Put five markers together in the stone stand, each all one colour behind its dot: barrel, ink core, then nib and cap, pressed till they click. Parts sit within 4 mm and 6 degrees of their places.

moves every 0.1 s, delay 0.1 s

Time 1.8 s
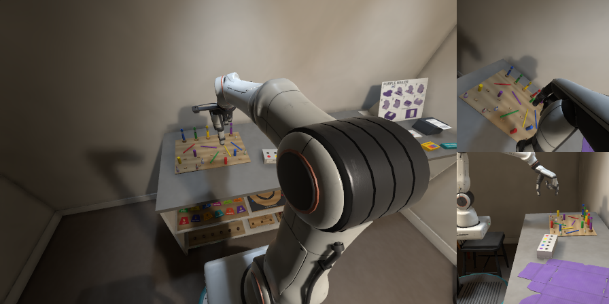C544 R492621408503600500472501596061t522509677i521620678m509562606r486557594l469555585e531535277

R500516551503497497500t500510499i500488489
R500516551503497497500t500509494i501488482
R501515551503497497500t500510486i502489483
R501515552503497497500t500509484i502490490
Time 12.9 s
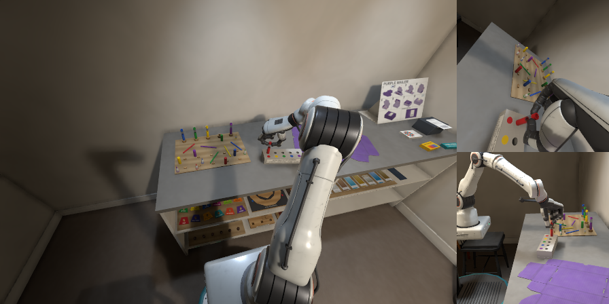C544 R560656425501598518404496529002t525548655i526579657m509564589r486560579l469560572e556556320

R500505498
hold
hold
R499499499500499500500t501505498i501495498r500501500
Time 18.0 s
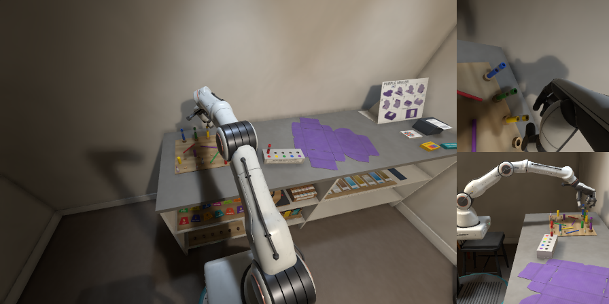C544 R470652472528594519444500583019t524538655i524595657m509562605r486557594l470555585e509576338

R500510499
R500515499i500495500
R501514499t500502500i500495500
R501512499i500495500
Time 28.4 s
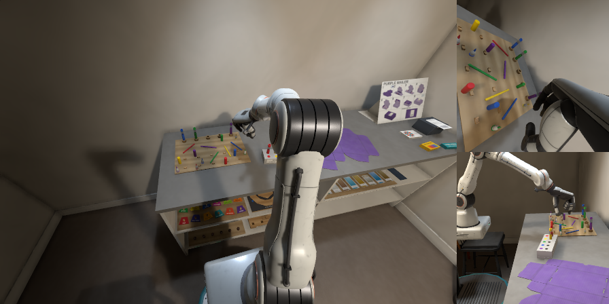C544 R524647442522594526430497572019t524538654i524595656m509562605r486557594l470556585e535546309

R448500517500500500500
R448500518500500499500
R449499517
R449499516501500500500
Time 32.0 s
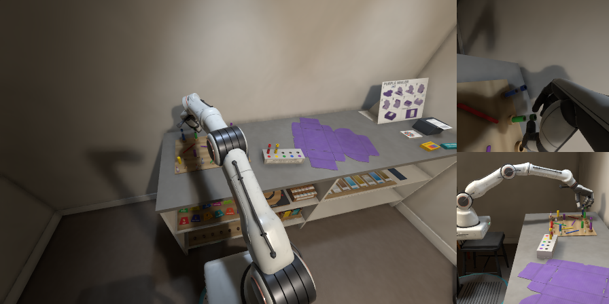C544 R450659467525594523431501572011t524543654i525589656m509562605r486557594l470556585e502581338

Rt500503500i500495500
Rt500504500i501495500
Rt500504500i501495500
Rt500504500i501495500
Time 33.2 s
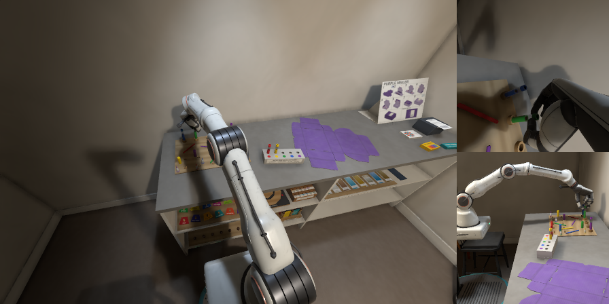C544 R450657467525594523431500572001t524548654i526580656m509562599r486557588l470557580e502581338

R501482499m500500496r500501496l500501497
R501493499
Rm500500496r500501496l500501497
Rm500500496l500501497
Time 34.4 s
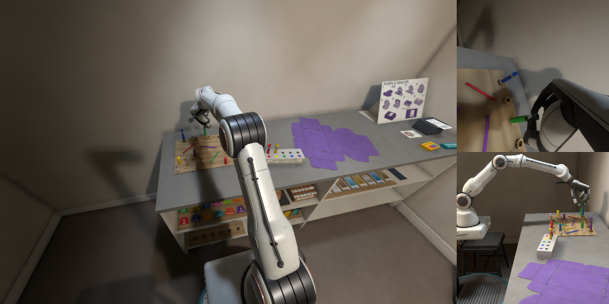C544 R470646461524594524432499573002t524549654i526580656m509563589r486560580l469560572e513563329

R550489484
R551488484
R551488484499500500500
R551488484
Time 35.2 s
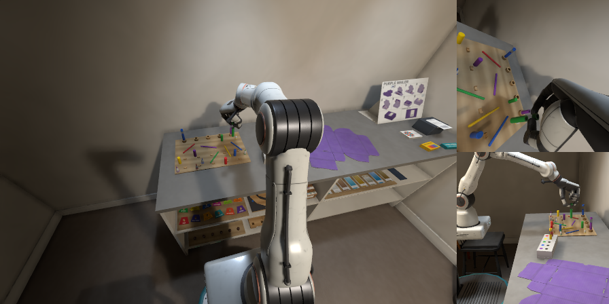C544 R513637447524594525431498572002t524549654i526580656m509563589r486560580l469560572e531547311

R550488484499501500500
R551488483500501500500
R551488483500500500500
R551489484
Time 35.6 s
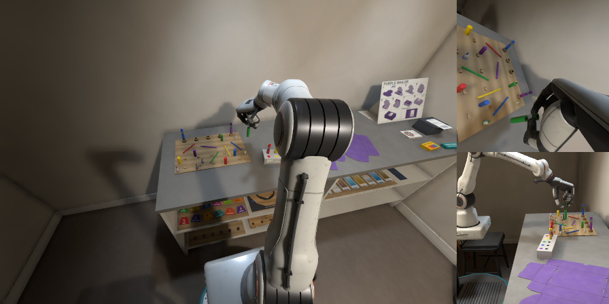C544 R535632441524594526432497573002t524549654i526580656m509563589r486560580l469560572e537543304

R551488484
R550489484
R551489484
R549495484
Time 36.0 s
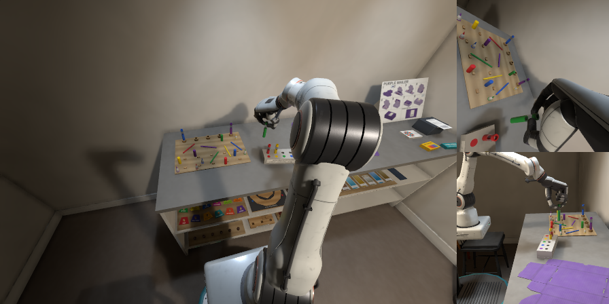C544 R557628434523594526431497573002t524549654i526580656m509563589r486560580l469560572e542541299

R547503485
R540515487500500500500
R533525489
R523533492
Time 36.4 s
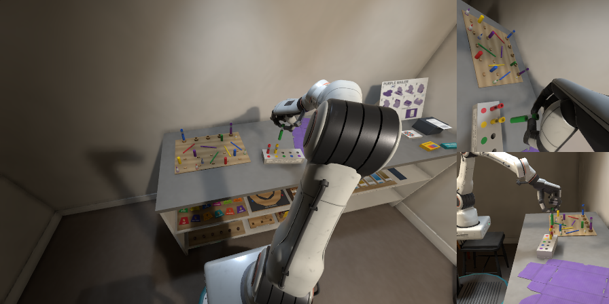C544 R576629428523594526431496572002t524549654i526580656m509563589r486560580l469560572e547542299

R514536495
R505532497
R502526498
R500514499
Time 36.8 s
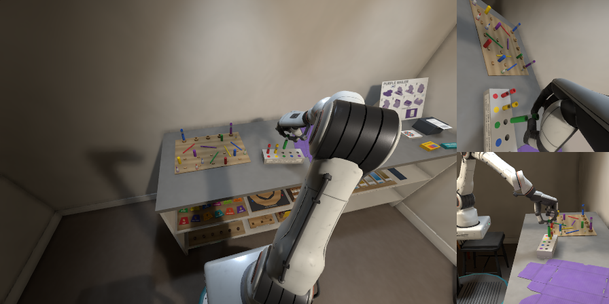C544 R583644425523594526431497572002t524549654i526580656m509563589r486560580l469560572e551544303

R500506499
hold
hold
hold
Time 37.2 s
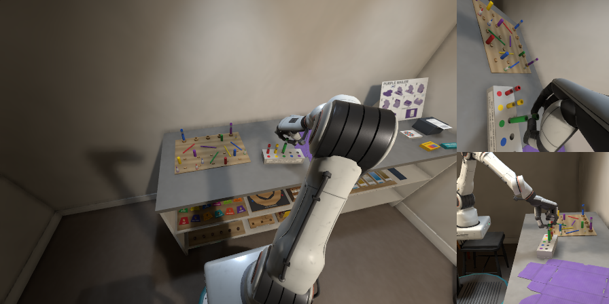C544 R583648425523594526431497573002t524549654i526580656m509563589r486560580l469560572e552545304

hold
hold
R498499499
hold
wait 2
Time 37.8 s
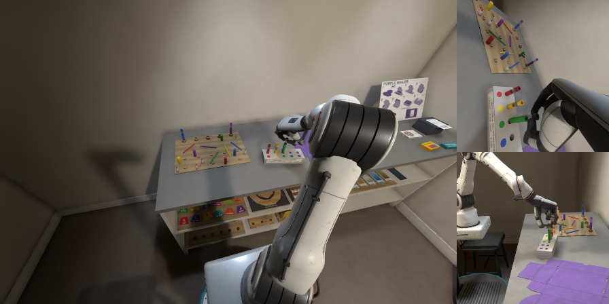C544 R583648425523594526431497573002t524549654i526580656m509563589r486560580l469560572e552545304

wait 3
R499500499
R500502499
R500504499
R500505499
R499507499
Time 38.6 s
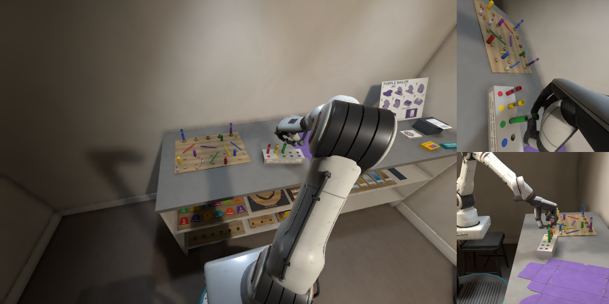C544 R583650425523594526431497573002t524549654i526580656m509563589r486560580l469560572e552545304

R499507499
R500505499
R500501498
hold
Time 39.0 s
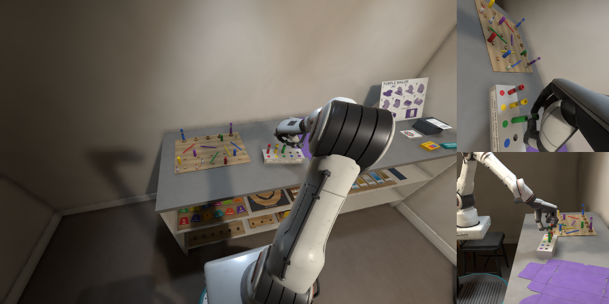C544 R583652425524594526431497573002t524549654i526580656m509563589r486560580l469560572e553546305

hold
R499508499
R499516499
R500517499
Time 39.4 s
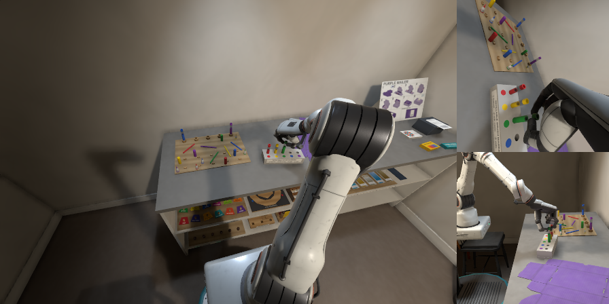C544 R583655425523594526431497573002t524549654i526580656m509563589r486560580l469560572e553546306

R500510500
R500504499
hold
R500499499
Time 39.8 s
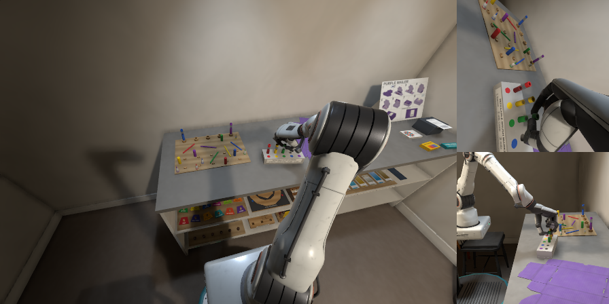C544 R583659425523594526431497573002t524549654i526580656m509563589r486560580l469560572e554547308

hold
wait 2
R499499499500499499500t501503499i500497499
R499498499500498499500t500501500i500499500
Rt500499500i500501500
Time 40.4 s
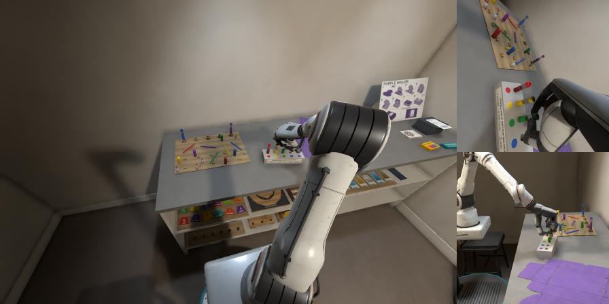C544 R583659425524593526430498572002t524548654i526580657m509563589r486560580l469560572e554547308

R500499499t500498500i500502500
Rt500497499i500502499
R500499499i500503499
Rt500492500i499510500m500499506r500500504l501497503
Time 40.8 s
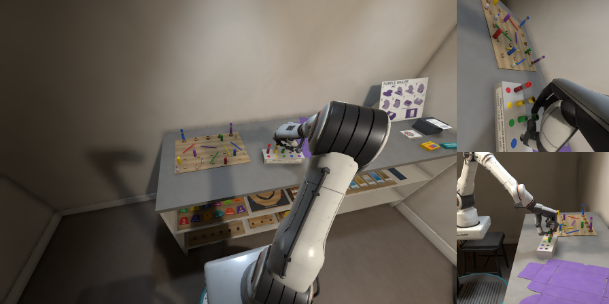C544 R583659425524593526430498571006t524546654i526583656m509563589r486560580l469560572e554548308

Rt500495500m500498510r500498505l500498504
R500496499t500500501i499504501m500499512r501496506l501497508
R500485499t500497501i499504500m500500509r500498508l501499505
R496475500i499504500m500501506r500500506
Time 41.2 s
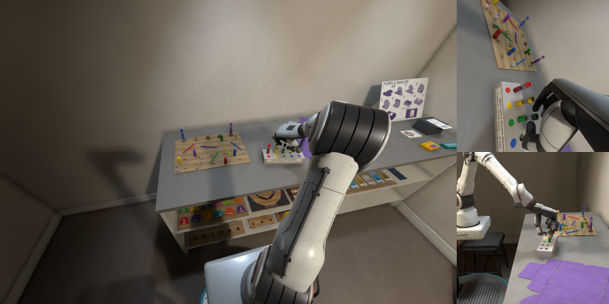C544 R583658425524594526430498571013t524542654i525591657m509561600r486557586l469557578e554547307

R485469503r500501505l500500502
R472473506500499500500m500500502r500500503l500500502
R459484509r500500503l500500502
R452495511500499500500m500500501l501500502
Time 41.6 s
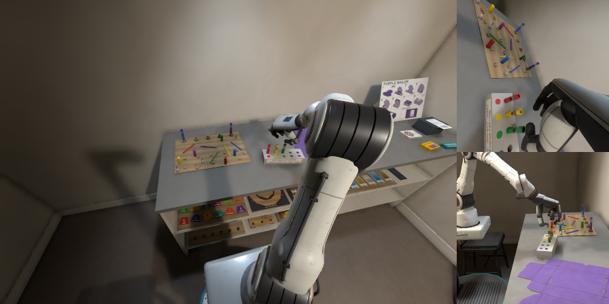C544 R575646428524593527430497571019t524538655i524595657m509562604r486557592l469556582e550545304

R449500512500498500500l501500502
R448499512
R448499512500498500500l500499502
R448500512
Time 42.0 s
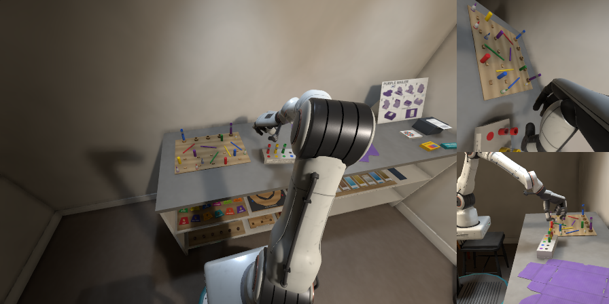C544 R553647433523594526428498570020t524538655i524595657m509562605r486558594l470556584e543544304

R449500512
R450499511501498501500l501500500
R449499511501497500500
R450499512500498500500
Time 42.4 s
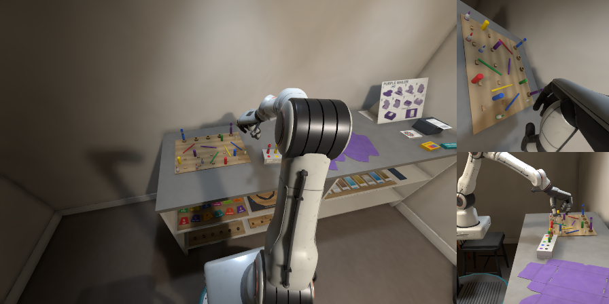C544 R531647438523594526427499568020t524538655i524596657m509562605r486558594l470555585e537545307

R449500512500498501500
R450499512501498501500
R450499511501498500500
R450499512500498500500
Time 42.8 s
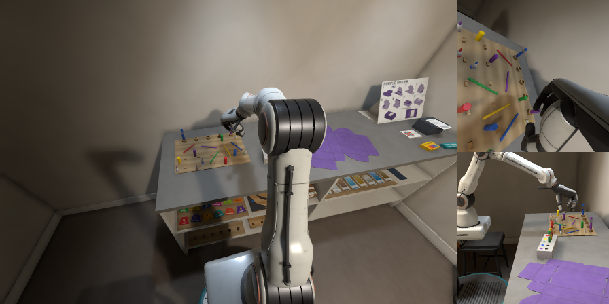C544 R509647444523594526425499566020t524538655i524596657m509562605r486558594l470555585e531547312

R449500512500498501500
R449500512501498501500
R450499511501498501500
R449499512501498501500
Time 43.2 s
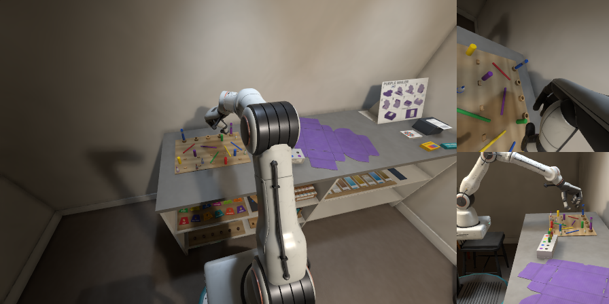C544 R487647450522594526423500564020t524538655i524596657m509562605r486558594l470555585e523552318

R450499512501498500500
R450499512501498500500
R450499512501498501500
R451500512500498501500
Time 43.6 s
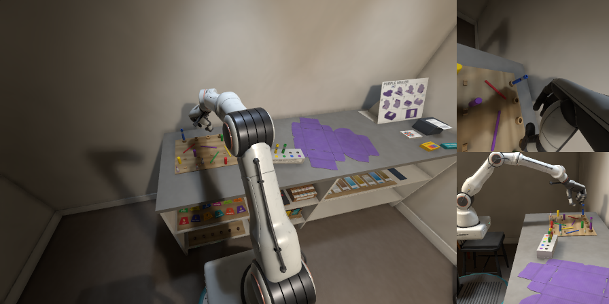C544 R464647455522594526422501562020t524538655i524596657m509562605r486558594l470555585e514560325

R450500512
R450500512501498501500
R456500511
R460500511
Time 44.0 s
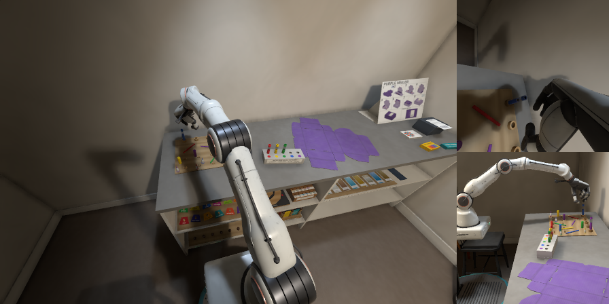C544 R443648460521594526420501561020t524538655i524596657m509562605r486558594l470555585e504573333

R469504508501499501500
R479510505
R491509503
R497504501
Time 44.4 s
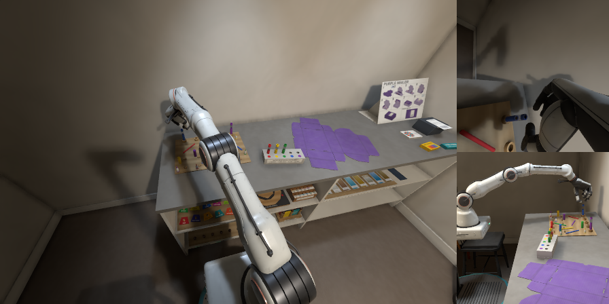C544 R431651463521594527420501560020t524538655i524596657m509562605r486558594l470555585e496588339

hold
hold
hold
hold
hold
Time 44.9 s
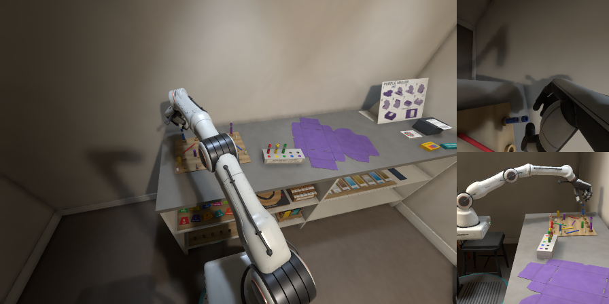C544 R430652464520594527420500560020t524538655i524596657m509562605r486558594l470555585e496589339

hold
R503499500
hold
hold
hold
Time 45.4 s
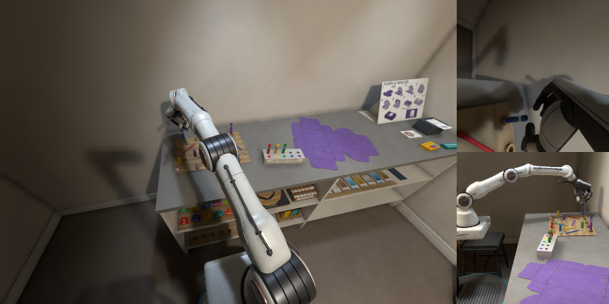C544 R430652464520594527420500560020t524538655i524596657m509562605r486558594l470555585e496589339

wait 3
R501505498t500505500i501495500
R501511497
R501515497i501495500
R501515498t500502500i500495500
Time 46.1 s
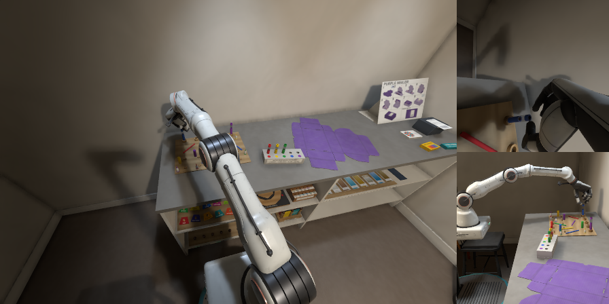C544 R430655463520594527420500560013t524542655i525591657m509562605r486558594l470555585e496588339

R501512498i500495500
R501509499t500502500i500495500
R501504499t500503500i501494500
Rt500504500i501494500
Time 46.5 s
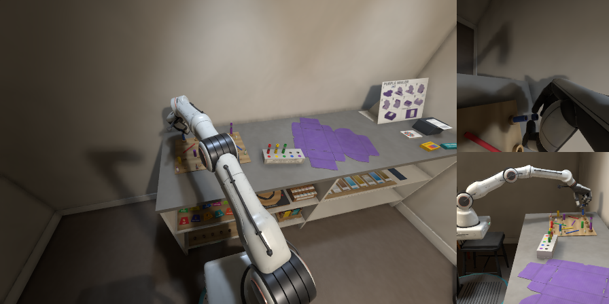C544 R430661463520594527420500560009t524544655i525586657m509562605r486558594l470555585e496588339

Rt500504500i501494500
Rt500504500i500494500
Rt500500499i500499499
Rt500502498i500497498m500500499r500500499l500500499
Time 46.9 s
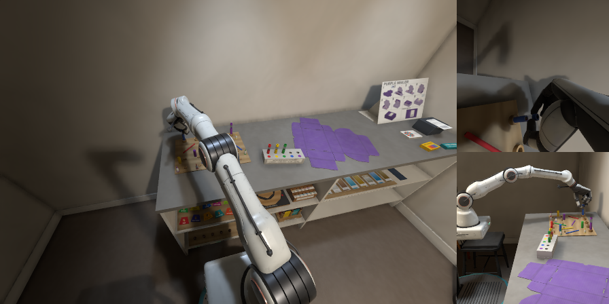C544 R430661463520594527420500560003t524547656i526581658m509562605r486558594l470555585e496588339

Rt501504497i501495496m500500495r500500496l500500496
Rt501506497l501500496
R501497499t501505498m500500495r500500496l501501496
R501491499t501506498i501494498m500500496r500500496l501501496
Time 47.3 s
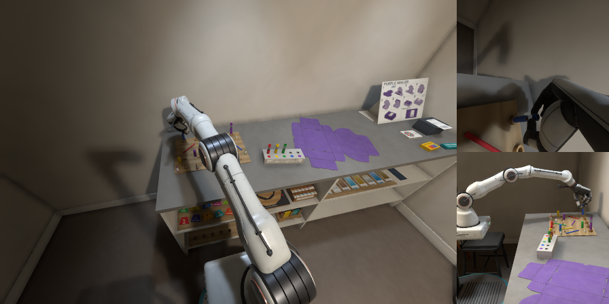C544 R430661463520594527420500560002t524548654i526580656m509562600r486557590l470555581e496588339

R501482499m500500496r500500496
R501475499m500500496r500501496l501501497
R502474499m500500496r500501496l500501497
R502483499m500500496r499501496l500501497
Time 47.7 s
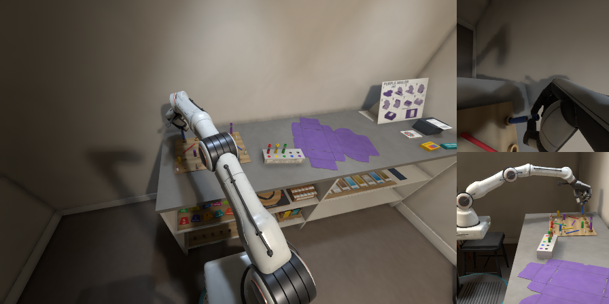C544 R430653463520594527420500560002t524547654i526579657m509562596r486558585l470557577e496587339

Rm500500496r499501496l500501497
Rm500501496l500501497
R501499500
Rm500502498r500502498l500501499
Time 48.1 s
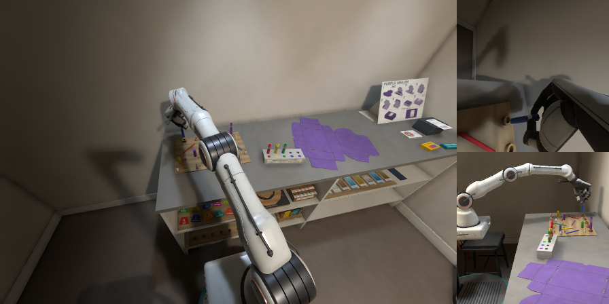C544 R430651463520594527420500560002t524548654i526579657m509563590r486559581l469558573e496587339

hold
R503498498
R513497496
R525494494
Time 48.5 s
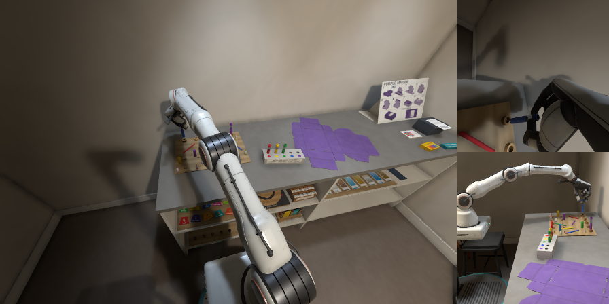C544 R431651463520594527420500560003t525548654i526579657m509564589r486560580l469559572e496587338

R540491490500501500500
R550490488500502500500
R554489487500503501500
R553490487499503500500
